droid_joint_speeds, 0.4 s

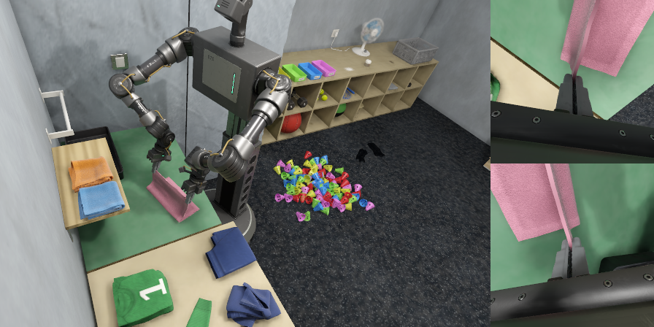R joints 68 15 -124 105 -56 -50 91, 405 -138 873, 34 -1 -94, 94 -5 34, 3. L joints 70 14 -125 105 -52 -47 83, 417 127 880, 32 -2 -95, -95 5 -32, 2. Torso joints 935. Base. Camera 1062 803 2058, -61 -39 -69, -64 75 15

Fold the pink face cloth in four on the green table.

[-0.02, -0.02, -0.02, 0.01, -0.04, -0.05, 0.06, 1.00, -0.06, 0.01, 0.04, 0.01, -0.04, -0.08, 0.00, 1.00, 0.002, 0.000, 0.000, 0.000]
